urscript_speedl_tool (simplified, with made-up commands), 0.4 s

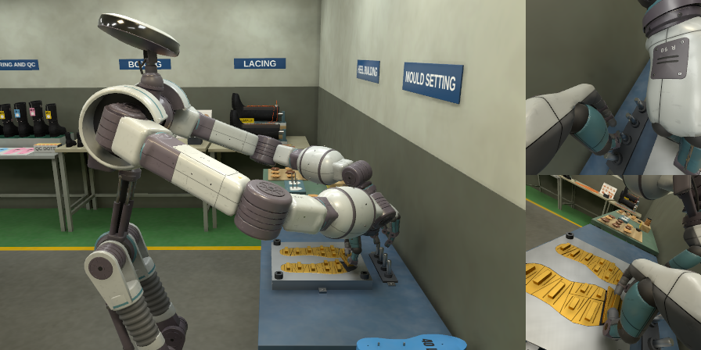R 288 669 1368, -15 99 -1, 1 1 100, 16, tips 25 32 133, 26 83 135, 8 56 78. L 417 633 1444, 0 100 0, -82 0 57, 7, tips 21 -39 153, 23 -77 155, 9 -54 93. Base. Camera 1547, 0 26 97, 100 1 0

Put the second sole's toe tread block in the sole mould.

right: speedl(in_tool([0.000, 0.000, 0.000, 0.00, 0.00, 0.00]), a=5)
right: rq_move(252)
right: set_thumb([0.000, 0.000, 0.000])
right: set_index([0.000, 0.000, 0.000])
right: set_middle([0.000, 0.000, 0.000])
left: speedl(in_tool([-0.002, 0.000, 0.000, 0.00, 0.00, 0.00]), a=5)
left: rq_move(208)
left: set_thumb([0.000, 0.036, 0.007])
left: set_index([0.001, -0.041, 0.007])
left: set_middle([-0.004, -0.008, 0.040])
set_base([0.000, 0.000, 0.000])
